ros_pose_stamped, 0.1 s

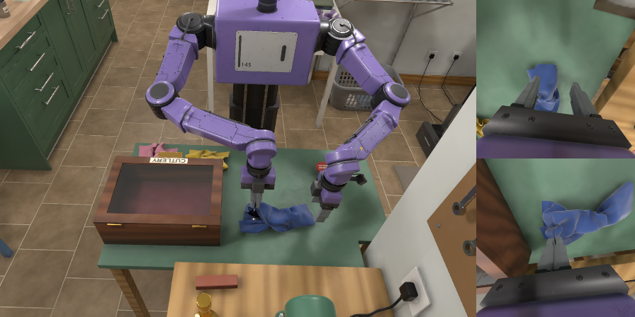R 562 -31 103, 17 0 -98, 1 100 0, 5. L 579 160 98, 0 -8 -100, 100 -1 0, 60. Base. Camera 1150 -117 931, -68 3 -73, 0 100 4
right_pose: {position: {x: 0.5625, y: -0.0306, z: 0.1035}, orientation: {x: 0.005, y: 0.996, z: 0.000, w: 0.087}}
right_gripper: {position: 0.0050}
left_pose: {position: {x: 0.5788, y: 0.1596, z: 0.0975}, orientation: {x: 0.710, y: 0.703, z: -0.029, w: 0.030}}
left_gripper: {position: 0.0599}
base: {forward: 0.0000, left: 0.0000, turn_left: 0.000}

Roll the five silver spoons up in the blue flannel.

right_pose: {position: {x: 0.5554, y: -0.0306, z: 0.1053}, orientation: {x: 0.005, y: 0.996, z: -0.003, w: 0.091}}
right_gripper: {position: 0.0035}
left_pose: {position: {x: 0.5786, y: 0.1595, z: 0.0972}, orientation: {x: 0.710, y: 0.703, z: -0.028, w: 0.030}}
base: {forward: 0.0000, left: 0.0000, turn_left: 0.001}
